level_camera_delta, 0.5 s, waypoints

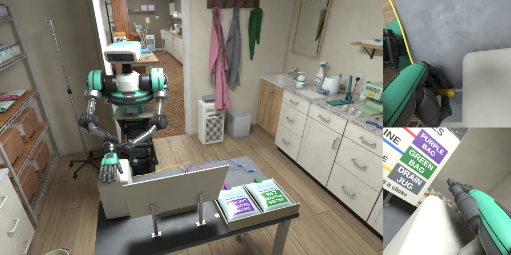R -377 737 870, 11 89 -45, 19 -46 -86, 28, tips 55 104 74, 26 141 100, 4 153 102, -18 145 98, -40 121 88. L -436 916 1048, -57 65 -50, -44 -76 -47, 0, tips 12 -36 105, 19 -57 108, 7 -45 63, -10 -43 56, -22 -42 51. Base. Camera 1754, -1 46 89, 100 2 0

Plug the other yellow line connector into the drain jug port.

R498513499499500499501t501500500i500502496m500500500r500499499l499502497 L500500502484512496499t509478485i505523484m500501500r500500500l501500501 B500500500
